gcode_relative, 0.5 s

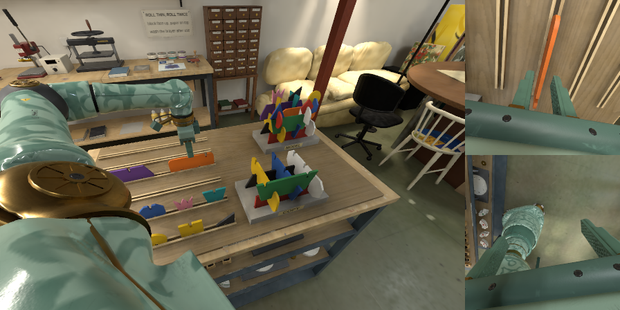R 354 -289 293, 0 0 -100, 0 -100 0, 110. L 353 528 108, 0 0 -100, 45 89 0, 26. Base. Head 46 41. Camera 117 61 523, 52 54 -66, 72 -69 0

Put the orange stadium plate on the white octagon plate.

T2 G91 G1 X0.9 Y1.1 Z-28.9 A0.2 B-0.2 C0.0 S23.3
